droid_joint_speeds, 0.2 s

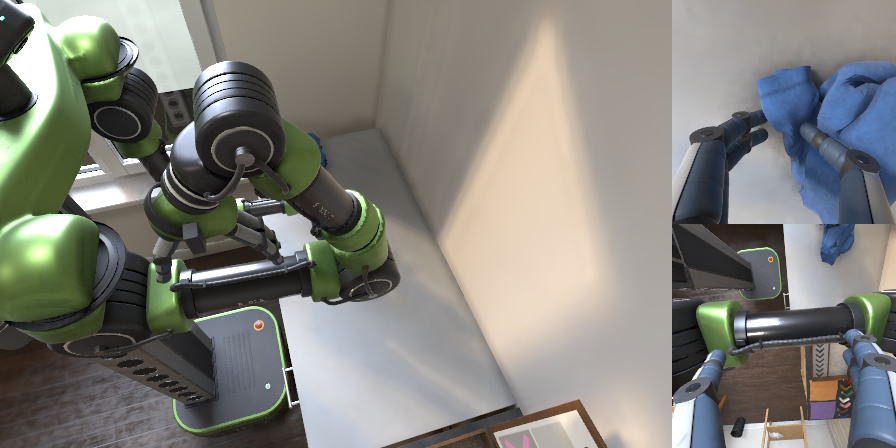R joints 1 78 131 1 111 -1, 255 -227 1485, 0 0 -100, 100 0 0, 126, tips 0 -75 146, 12 74 147, -12 74 147. L joints -7 -2 97 17 -58 152, 510 143 823, 0 0 -100, 87 -50 0, 34, tips 0 27 145, 12 -25 147, -12 -25 147. Torso joints 688. Base. Camera 342 -490 1925, 15 54 -83, 97 -25 1

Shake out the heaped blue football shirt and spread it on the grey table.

[0.00, 0.00, 0.00, 0.00, 0.00, 0.00, 0.00, 0.000, 0.000, 0.000, 0.000, 0.000, 0.000, 0.000, 0.000, 0.000, 0.00, 0.00, 0.00, 0.00, 0.00, 0.00, 0.91, 0.000, -0.074, -0.025, 0.000, 0.055, -0.017, 0.000, 0.055, -0.017, 0.000, 0.000, 0.000, 0.00]
